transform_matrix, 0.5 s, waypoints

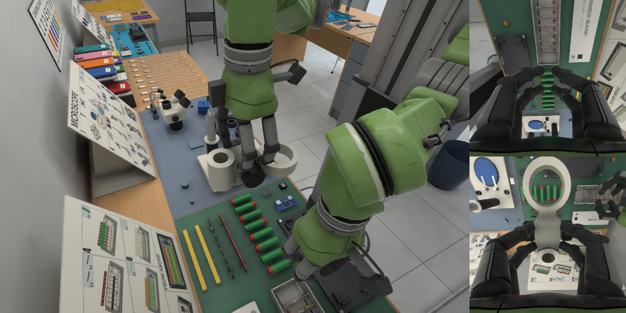R 508 153 332, 0 0 -100, 0 100 0, 37, tips 19 -26 146, 18 27 146, -18 27 146, -18 -27 146. L 460 322 197, 0 0 -100, 100 -7 0, 10, tips 19 13 146, 18 -13 146, -18 -13 146, -18 13 147. Base. Camera 650 420 614, -30 -65 -70, -91 42 0
right matrix: -1.000 -0.002 0.000 0.508 -0.002 1.000 0.000 0.153 0.000 0.000 -1.000 0.332; gripper: 0.037; thumb: 0.019 -0.026 0.146; index: 0.018 0.027 0.146; middle: -0.018 0.027 0.146; ring: -0.018 -0.027 0.146
left matrix: 0.071 0.997 -0.003 0.460 0.997 -0.071 -0.003 0.322 -0.004 -0.003 -1.000 0.197; gripper: 0.010; thumb: 0.019 0.013 0.146; index: 0.018 -0.013 0.146; middle: -0.018 -0.013 0.146; ring: -0.018 0.013 0.147
base: 0.000 0.000 0.000

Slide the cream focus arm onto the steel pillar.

right matrix: -1.000 -0.001 0.001 0.508 -0.001 1.000 0.002 0.152 -0.001 0.002 -1.000 0.334; gripper: 0.023; thumb: 0.019 0.000 0.135; index: 0.018 -0.011 0.128; middle: -0.018 -0.012 0.128; ring: -0.018 0.012 0.128
left matrix: 0.071 0.997 -0.003 0.460 0.997 -0.071 -0.001 0.321 -0.002 -0.002 -1.000 0.198; middle: -0.018 -0.013 0.147; ring: -0.018 0.013 0.146
base: -0.021 -0.078 0.004
